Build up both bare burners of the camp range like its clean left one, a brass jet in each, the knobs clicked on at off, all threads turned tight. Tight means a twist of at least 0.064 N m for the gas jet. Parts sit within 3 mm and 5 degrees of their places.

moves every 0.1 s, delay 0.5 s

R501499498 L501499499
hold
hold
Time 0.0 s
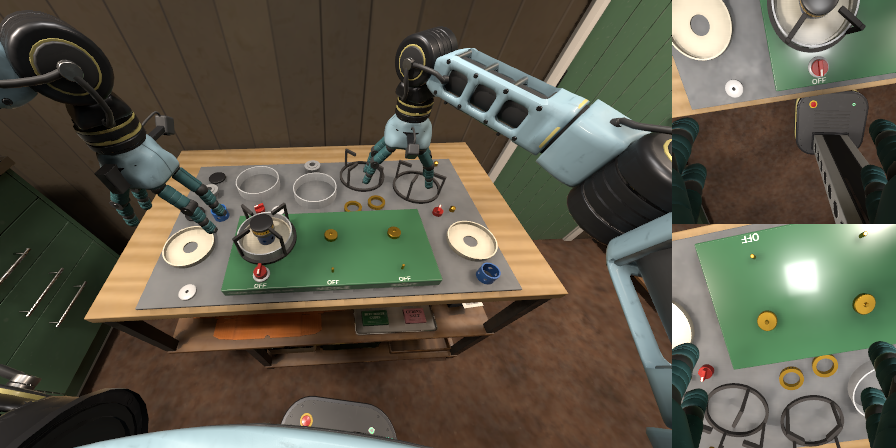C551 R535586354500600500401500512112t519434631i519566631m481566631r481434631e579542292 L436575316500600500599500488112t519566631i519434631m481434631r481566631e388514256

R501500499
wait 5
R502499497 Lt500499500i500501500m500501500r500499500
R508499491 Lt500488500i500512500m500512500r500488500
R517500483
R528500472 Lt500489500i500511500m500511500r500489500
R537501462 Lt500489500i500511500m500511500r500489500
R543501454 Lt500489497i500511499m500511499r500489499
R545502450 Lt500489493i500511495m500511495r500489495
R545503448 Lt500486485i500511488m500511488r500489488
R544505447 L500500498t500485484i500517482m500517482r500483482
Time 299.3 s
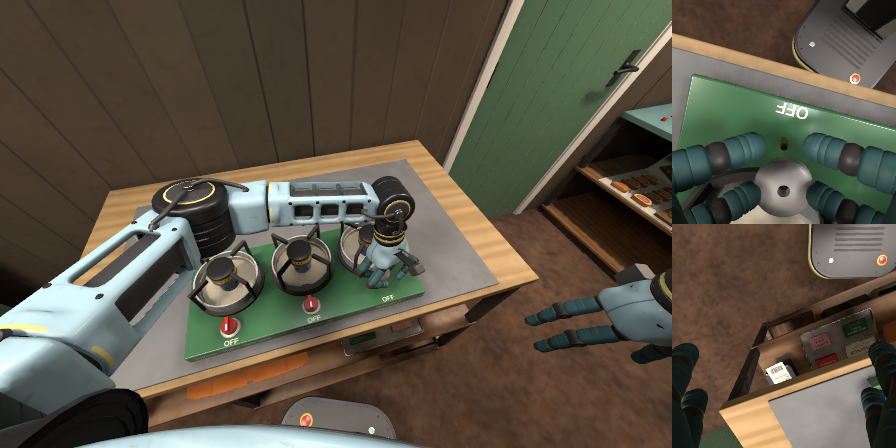C551 R594597274500600499401500512112t519434631i519566631m481566631r481434631e625551205 L531630315510598482413499450020t519518609i519482609m481478611r481522611e451567307

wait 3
L502502494501500500500
L505504489502500500500
L507508486
L506510487502500500500
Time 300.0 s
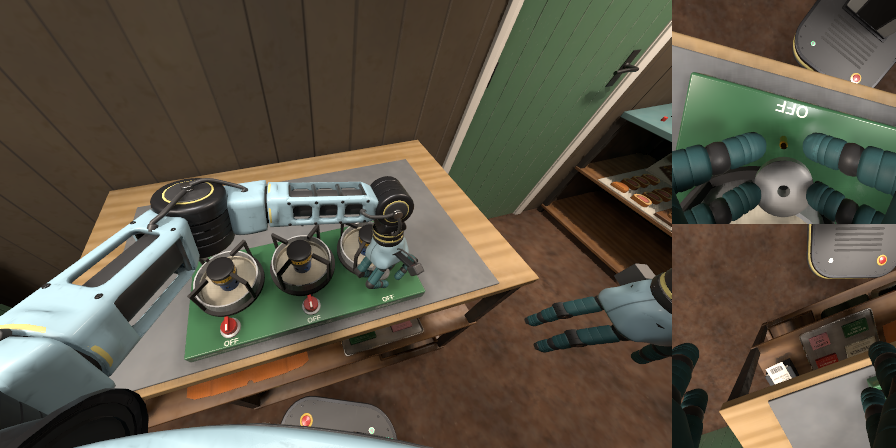C551 R594597274500600499401500512112t519434631i519566631m481566631r481434631e625551205 L530630315510598482414500450020t519518609i519482609m481478611r481522611e451567307

L504513491
L501513495
L500512498
L499511499
L499510499
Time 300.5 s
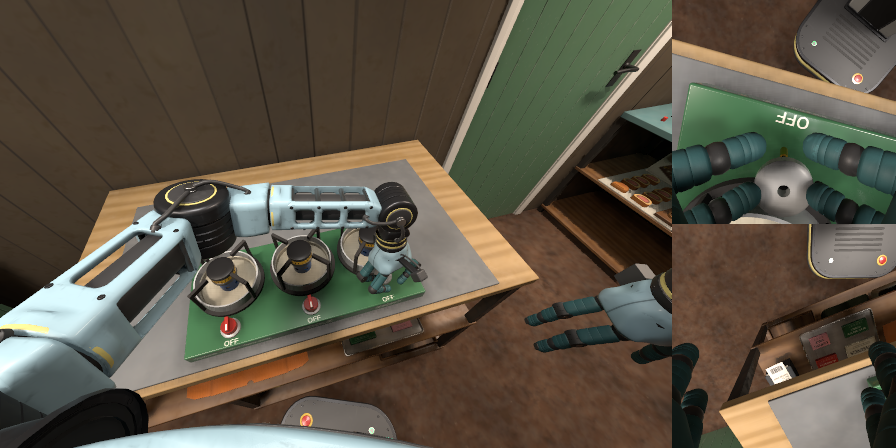C551 R594597274500600499401500512112t519434631i519566631m481566631r481434631e625551205 L532632312510598484414500450020t519518609i519482609m481478611r481522611e453568306

L499509499
hold
hold
hold
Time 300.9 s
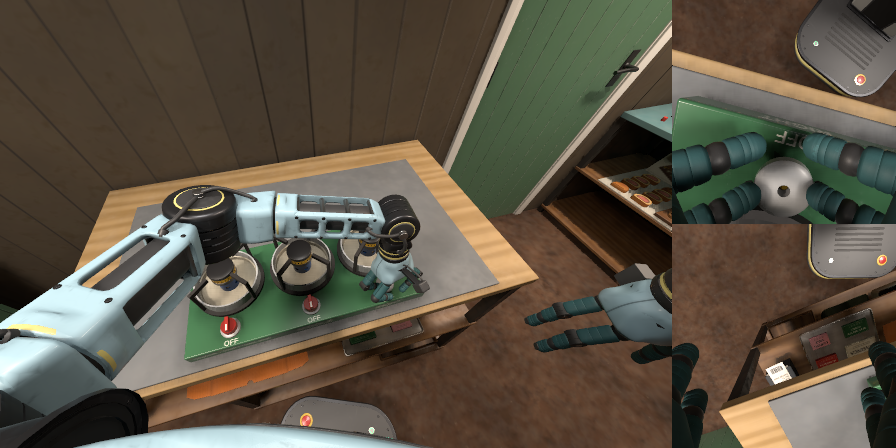C551 R594597274500600499401500512112t519434631i519566631m481566631r481434631e625551205 L533637310510598484414501450020t519518609i519482609m481478611r481522611e454570305

Lt500506500i500493500m500523479r500477479
Lt500509502i500491502m500521483r500479483
Lm500520483r500480483
hold
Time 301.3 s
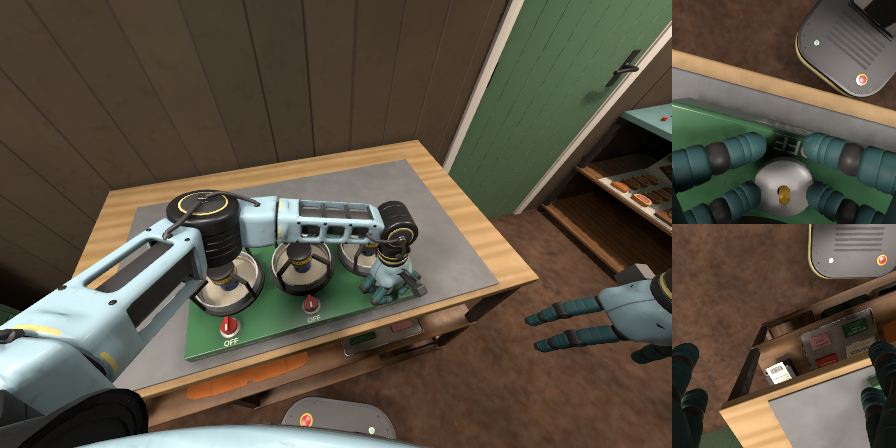C551 R594597274500600499401500512112t519434631i519566631m481566631r481434631e625551205 L533640310510598484413501450020t519518609i519482609m481478611r481522611e454571305

Lm500519484r500481484
hold
Lm500518485r500482485
Lm500517486r500483486
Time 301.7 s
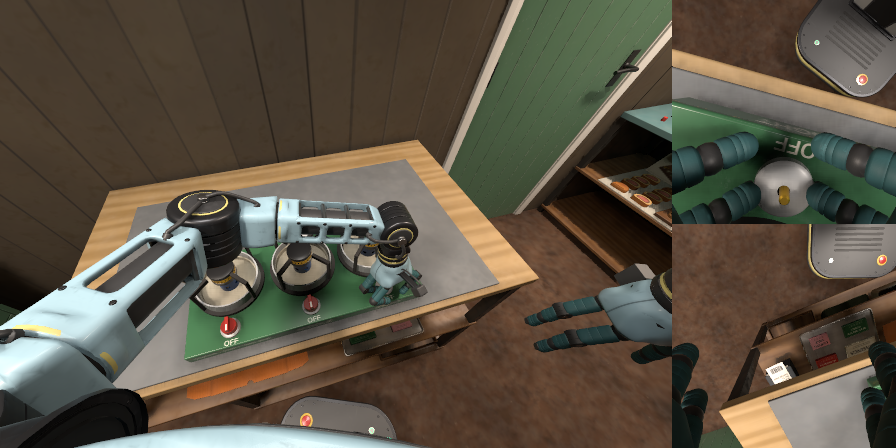C551 R594597274500600499401500512112t519434631i519566631m481566631r481434631e625551205 L533640310510598485414501450034t519526611i519475611m481478611r481522611e454571305

hold
Lm500516487r500484487
Lm500515488r500485488
Lm500515489r500485489
Lm500514490r500486490
hold
Lm500513491r500487491
Lm500512492r500488492
hold
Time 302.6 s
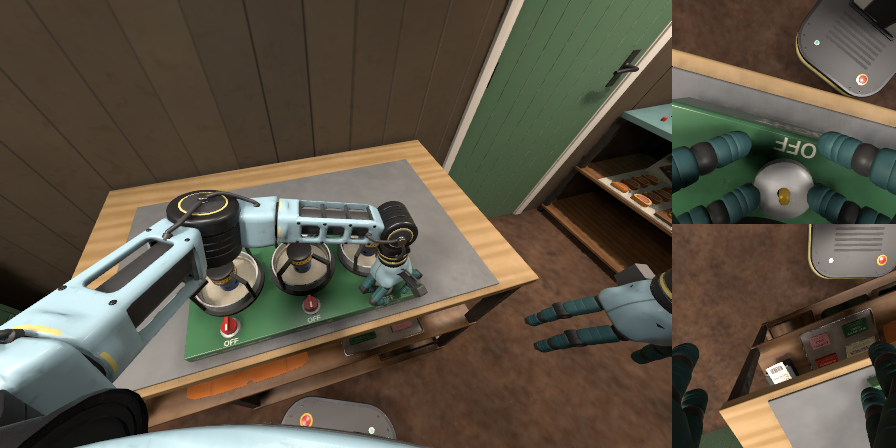C551 R594597274500600499401500512112t519434631i519566631m481566631r481434631e625551205 L533640310510598485414501450037t519527611i519473611m481477610r481523610e454571305

Lm500511493r500489493
Lm500510494r500490494
hold
Lm500509495r500491495
Lm500508495r500492495
Lm500507496r500493496
Lm500507497r500494497
Lm500506497
Lm500505498r500495498
Lm500504498r500496498
Lm500504499r500497499
Lm500503499
Lm500502500r500498500
Lm500501500r500499500
Lm500500501
Lm500499500r500501500
Lm500498501r500501501
Lm500497501r500503501
Lm500497501r500504501
Lm500497501
Lr500502501
L499498499
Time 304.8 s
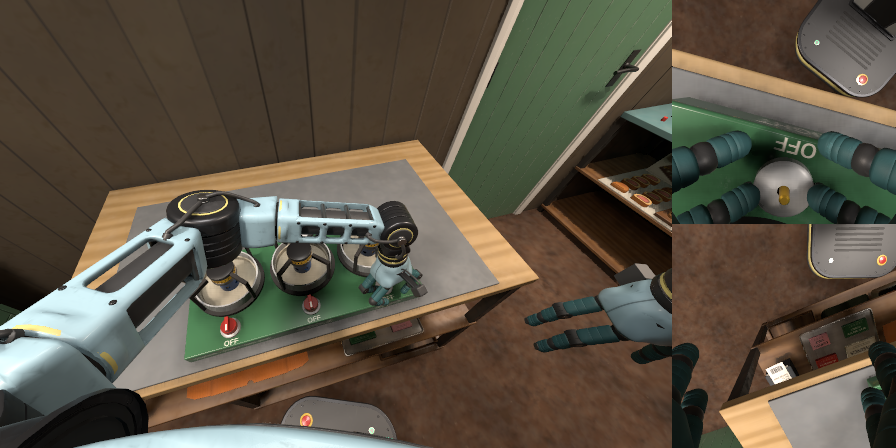C551 R594597274500600499401500512112t519434631i519566631m481566631r481434631e625551205 L533640310510598485414501450037t519527611i519473611m481476610r481523610e454571305

L498488499
L498475499
L496459500500499500500
L493448502500497500500
L485441504500494500500
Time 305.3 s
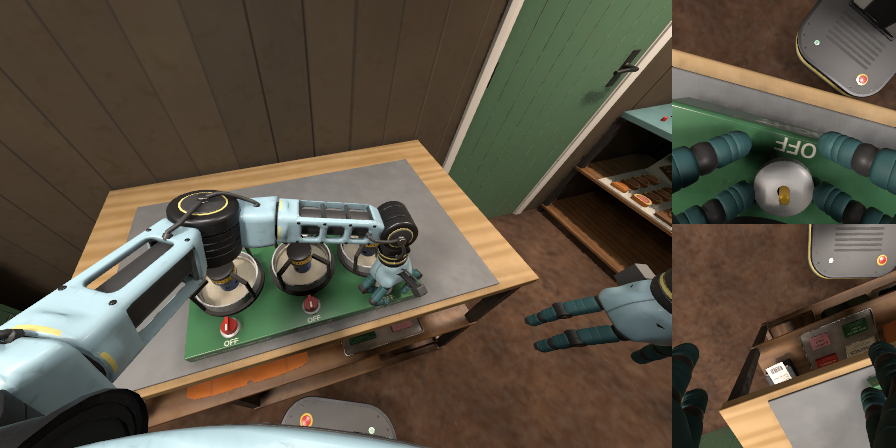C551 R594597274500600499401500512112t519434631i519566631m481566631r481434631e625551205 L533640310510598485414501450037t519527611i519473611m481473611r481527611e454571305

L476441507500491501500
L462449512501487501500
L451461516501483502500
L442478519501479502500
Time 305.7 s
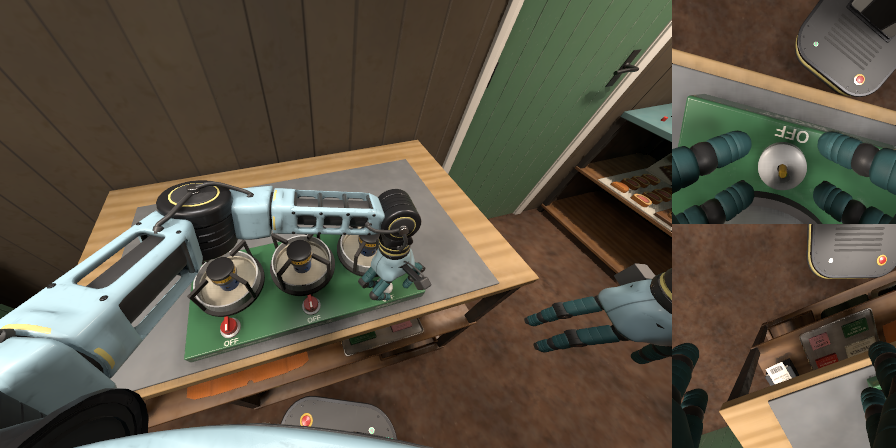C551 R594597274500600499401500512112t519434631i519566631m481566631r481434631e625551205 L532628310510598485414501449037t519527611i519473611m481473611r481527611e451565307

L438491521501477502500e447492492
L436502522501476503500e445496487
L436507522500475503500e449497484
L436510521500475503500
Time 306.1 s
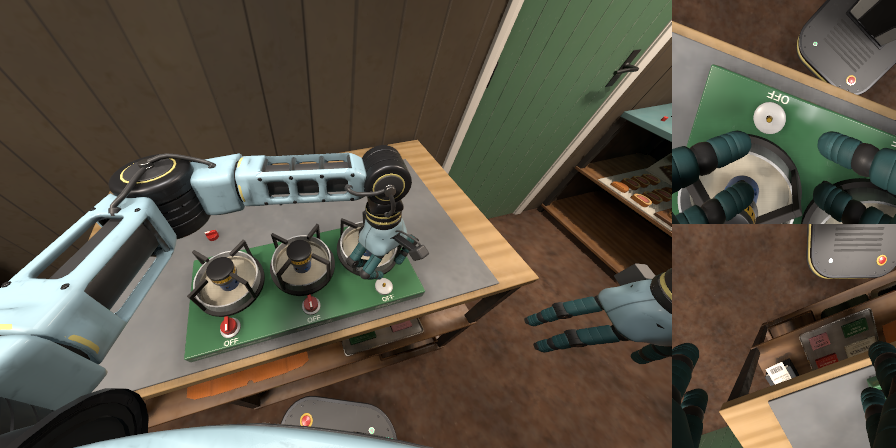C551 R594597274500600499401500512112t519434631i519566631m481566631r481434631e625551205 L521609315512599488423502437037t519527611i519473611m481473611r481527611e439557309

L435510521500475503500
L435510521501476503500
L435510522501476504500
L436511522500476504500
